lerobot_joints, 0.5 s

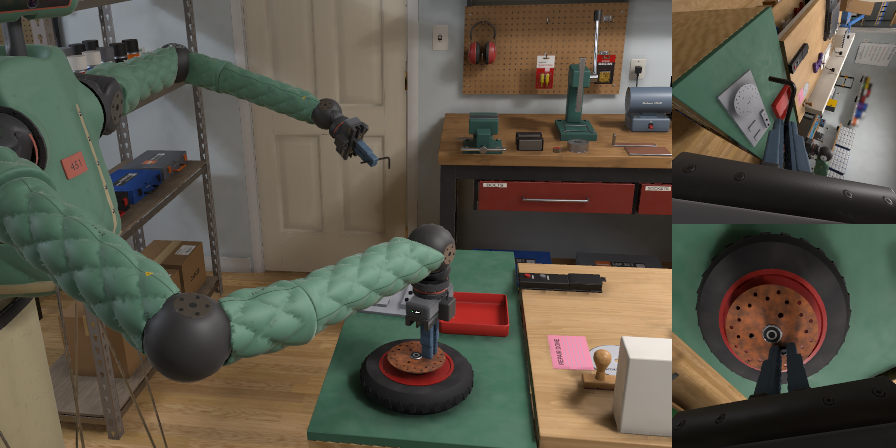R joints 70 36 -80 89 -107 87 -101, 847 -154 83, 0 0 -100, 46 89 0, 9. L joints -8 92 -7 110 -40 26 22, 716 531 252, 63 -60 -48, 28 -40 87, 4. Torso joints 811. Base. Camera 798 -1341 809, -9 93 -37, 100 8 -4
{"right_j1.pos": 69.7, "right_j2.pos": 35.8, "right_j3.pos": -79.8, "right_j4.pos": 89.2, "right_j5.pos": -106.9, "right_j6.pos": 87.4, "right_j7.pos": -100.6, "right_grip.pos": 8, "left_j1.pos": -8.1, "left_j2.pos": 91.7, "left_j3.pos": -6.8, "left_j4.pos": 109.5, "left_j5.pos": -40.0, "left_j6.pos": 25.7, "left_j7.pos": 22.0, "left_grip.pos": 4, "t1.pos": 811.4, "forward.pos": 0.0, "left.pos": 0.0, "turn_left.pos": 0.0}

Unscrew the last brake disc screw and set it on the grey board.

{"right_j1.pos": 72.8, "right_j2.pos": 36.3, "right_j3.pos": -84.5, "right_j4.pos": 89.3, "right_j5.pos": -104.1, "right_j6.pos": 84.5, "right_j7.pos": -160.2, "right_grip.pos": 0, "left_j1.pos": -8.2, "left_j2.pos": 91.6, "left_j3.pos": -6.6, "left_j4.pos": 109.4, "left_j5.pos": -40.3, "left_j6.pos": 25.8, "left_j7.pos": 22.1, "left_grip.pos": 0, "t1.pos": 811.2, "forward.pos": 0.1, "left.pos": 0.0, "turn_left.pos": 0.0}
